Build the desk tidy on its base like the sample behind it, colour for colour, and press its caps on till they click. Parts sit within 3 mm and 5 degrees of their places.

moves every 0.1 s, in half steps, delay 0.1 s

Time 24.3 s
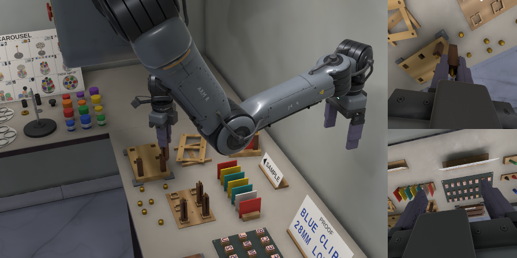C533 R589670502500600500528500404094e513630456 L471719573500600500459500409017e428604618

L483486554500462500500
L484494555500462500500
L483506557500462500500
L484520555500462500500
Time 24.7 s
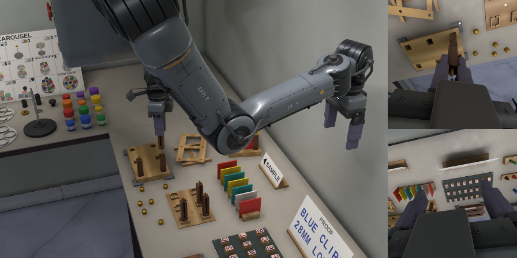C533 R589670502500600500528500404094e513630456 L467717587500600500491500400017e423594623

L483544554500462500500
L484566553500462500500
L485576548500464500500
L488574543501470498500
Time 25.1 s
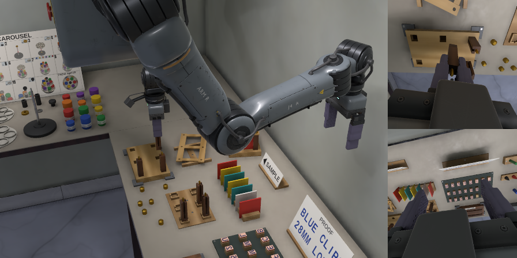C533 R589670502500600500528500404094e513630456 L463730598500600499520499402017e422599620

L492556529503482500500
L496536512502492501500
L500516503500498500500
hold
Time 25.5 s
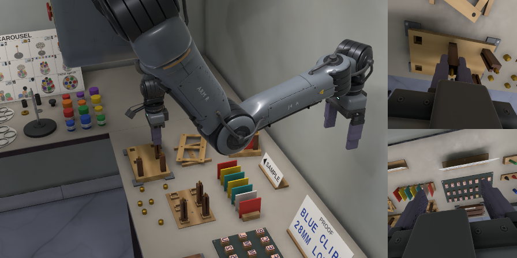C533 R589670502500600500528500404094e513630456 L462739602500600500528500404017e423604616

hold
hold
L500500500
L500504500
L500506500
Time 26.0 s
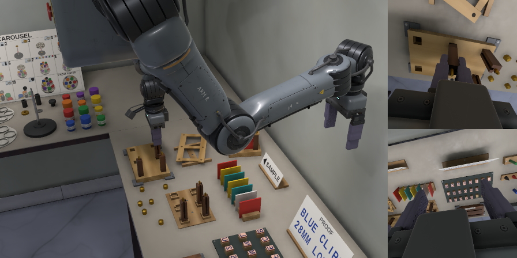C533 R589670502500600500528500404094e513630456 L462739602500600500528500404017e423605616

L500508500
L500510500
L500510500
L500510500
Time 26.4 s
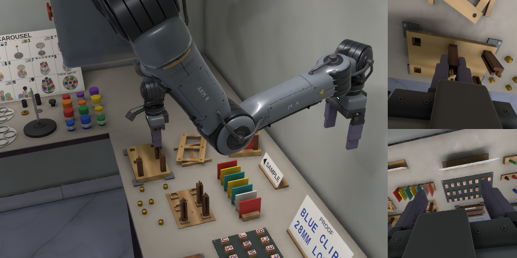C533 R589670502500600500528500404094e513630456 L462741602500600500528500404017e423606615

L500510500
L500508500
L500508500
L500510500500500500515
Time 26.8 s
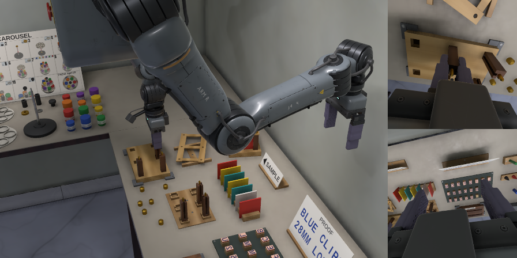C533 R589670502500600500528500404094e513630456 L462743602500600500528500404017e424608614

hold
L500502500
hold
hold
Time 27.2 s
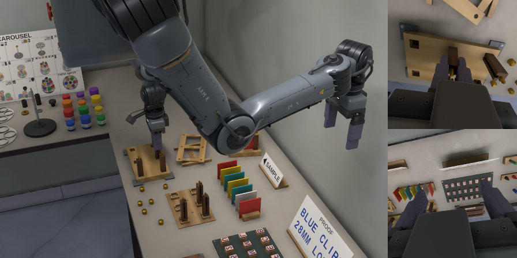C533 R589670502500600500528500404094e513630456 L462744602500600500528500404020e424609613

hold
hold
hold
hold
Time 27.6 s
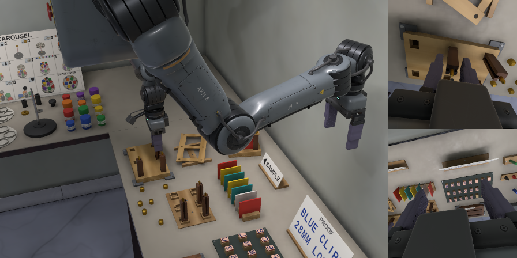C533 R589670502500600500528500404094e513630456 L462744602500600500528500404032e424609613

hold
L500478500
L502454497
L508434489
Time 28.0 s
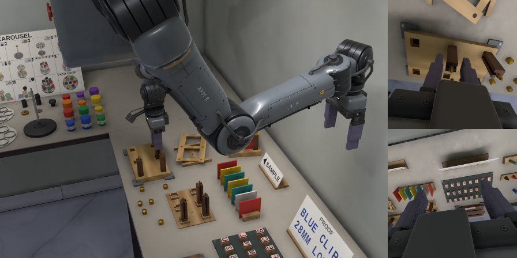C533 R589670502500600500528500404094e513630456 L462741602500600500528500404032e424607614

L516428472
L530450448e508484513
L544478426
L553494413
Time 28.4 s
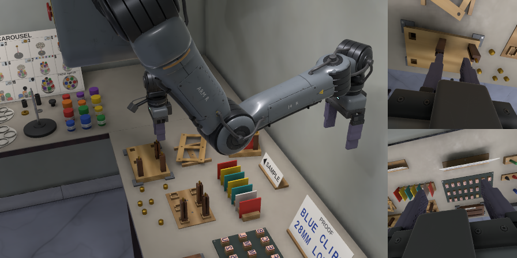C533 R589670502500600500528500404094e513630456 L469728592500600500528500404032e424602618

L553498410
L555500411
L555502411
L555502411
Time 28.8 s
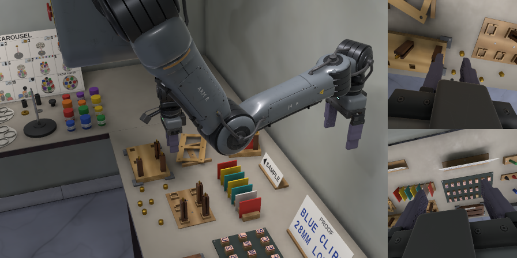C533 R589670502500600500528500404094e513630456 L479728575500600500528500404032e427611613

L553500413
L553500413500498500500e544550450
L553502413
L549508419
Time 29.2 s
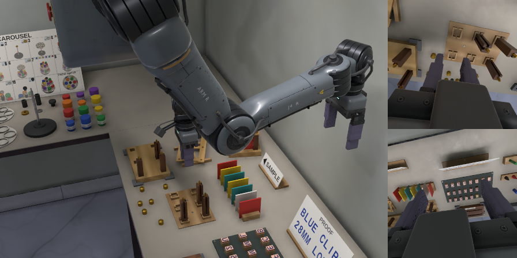C533 R589670502500600500528500404094e513630456 L491728555500600500529500404032e436622602

L541516431
L527524456
L511526481
L501516496
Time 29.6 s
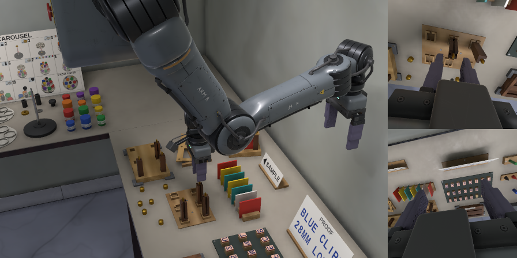C533 R589670502500600500528500404094e513630456 L499732543500600500529500404032e444631591

hold
L502500501
hold
hold
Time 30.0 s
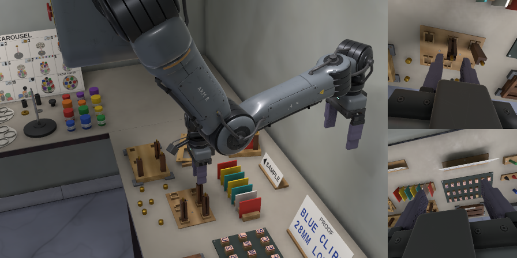C533 R589670502500600500528500404094e513630456 L499734543500600500529500404032e445631590

hold
L500516500
L500534500
L500542500
L500542500
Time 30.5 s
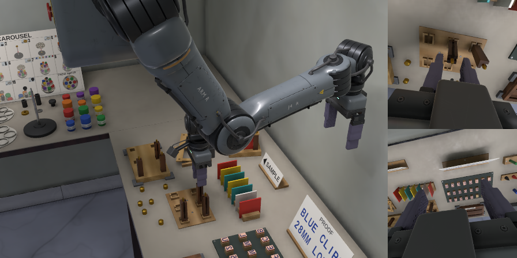C533 R589670502500600500528500404094e513630456 L499737543500600500529500404032e445632589

L500530500
L498516499
L500506500
L500502500
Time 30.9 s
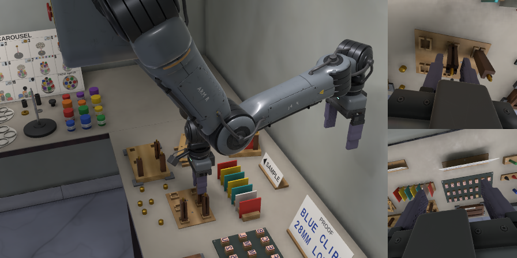C533 R589670502500600500528500404094e513630456 L499744543500600500529500404032e447633587

hold
L500500500500502500476
hold
hold
hold
